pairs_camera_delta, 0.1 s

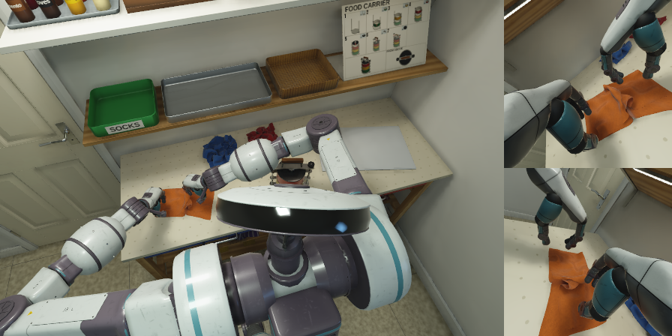R -255 123 1335, -2 56 83, -82 -48 30, 45, tips 21 25 153, 30 90 154, 6 91 155. L -410 175 1303, 1 52 85, 5 85 -52, 45, tips 21 -25 153, 30 -90 155, 6 -91 154. Base. Camera 2036, -2 -58 -81

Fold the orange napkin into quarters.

R: position x=+11 y=+7 z=-3 rotation rx=+0.7 ry=+5.4 rz=+7.2 grip=+1 thumb thumb_x=+0 thumb_y=+0 thumb_z=+0 index index_x=+0 index_y=+0 index_z=+0 middle middle_x=+0 middle_y=+0 middle_z=+0 | L: position x=-6 y=+0 z=+4 rotation rx=+0.0 ry=+5.0 rz=+6.2 grip=+1 thumb thumb_x=+0 thumb_y=+0 thumb_z=+0 index index_x=+0 index_y=+0 index_z=+0 middle middle_x=+0 middle_y=+0 middle_z=+0 | base forward=+0 left=+0 turn_left=+0.0
